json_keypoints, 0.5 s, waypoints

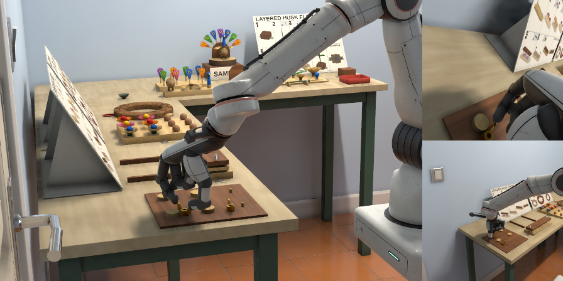R 622 -35 19, 2 -2 -100, 52 -85 2, 20, tips 24 37 154, 24 95 156, 9 61 96, -14 58 86, -30 57 78. Base. Camera 905 1393 562, -23 -94 -26, -97 24 -3
{"arm": {"points": [620.6, -33.1, 138.7, 612.0, -18.2, 18.2, 633.0, -52.4, 19.2], "thumb": [24.1, 36.6, 154.4], "index": [24.2, 94.9, 156.2], "middle": [9.0, 61.2, 95.8], "ring": [-13.9, 57.6, 86.0], "little": [-30.0, 57.3, 77.5]}, "base": [0.0, 0.0, 0.000]}

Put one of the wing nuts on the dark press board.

{"arm": {"points": [613.0, -58.5, 204.6, 609.0, -49.6, 84.3, 621.0, -72.5, 84.9], "thumb": [24.7, 41.9, 152.7], "index": [24.9, 90.1, 154.6], "middle": [9.1, 63.6, 89.7], "ring": [-14.8, 60.5, 80.2], "little": [-30.5, 59.4, 72.4]}}
